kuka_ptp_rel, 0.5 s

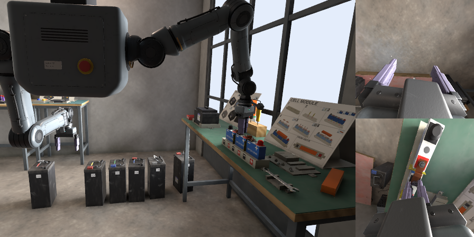R joints 5 120 -56 100 -37 23 56, 223 -683 933, 0 1 -100, 62 -78 -1, 16. L joints 4 1 0 97 5 -100 -5, 454 259 751, 0 0 -100, 0 -100 0, 94. Torso joints 419. Base. Camera -770 -295 1175, 98 -7 -19, -6 -100 3

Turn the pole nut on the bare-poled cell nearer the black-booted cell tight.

R: PTP_REL {A1 0.40, A2 -0.16, A3 -0.07, A4 -0.04, A5 -0.38, A6 -0.10, A7 1.30}
R: GRIP(0.0)
